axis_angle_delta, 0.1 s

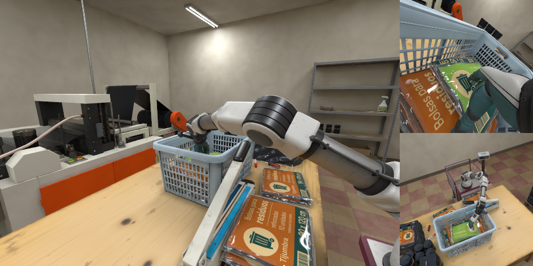R 1007 -318 166, 0 0 -100, 28 -96 0, 96, tips 15 -19 120, 21 114 120, 4 108 124, -13 106 122. Camera 563 427 514, 50 -84 -23, -86 -51 -1

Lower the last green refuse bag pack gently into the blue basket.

position: 0.0 0.2 0.0; thumb: 0.1 0.7 0.3; index: 0.1 -0.8 0.4; middle: 0.0 0.1 -0.1; ring: 0.0 0.0 0.0
